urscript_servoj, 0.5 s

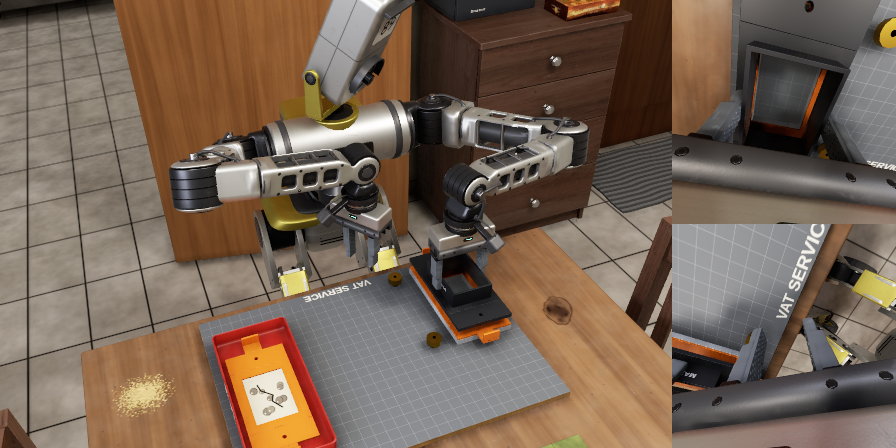R joints 116 23 -96 122 -67 81 -30, 290 -33 92, 0 0 -100, -81 -59 0, 42. L joints 98 38 -86 110 99 -96 74, 399 123 75, 0 0 -100, 2 -100 0, 79. Torso joints 220. Base. Camera 1303 -369 968, -77 22 -60, 31 95 -5
servoj([2.0260, 0.3962, -1.6714, 2.1332, -1.1710, 1.4218, -0.5157]) # right
rq_move(158) # right
servoj([1.7089, 0.6640, -1.4977, 1.9170, 1.7259, -1.6809, 1.2832]) # left
rq_move(71) # left
set_torso([0.220])
set_base([0.000, 0.000, 0.0000])

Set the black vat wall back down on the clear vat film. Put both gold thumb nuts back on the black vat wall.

servoj([2.0263, 0.3957, -1.6713, 2.1333, -1.1710, 1.4215, -0.5148]) # right
servoj([1.6800, 0.6708, -1.5132, 1.9334, 1.6934, -1.6568, 1.2877]) # left
rq_move(94) # left
set_base([0.000, 0.000, -0.0001])
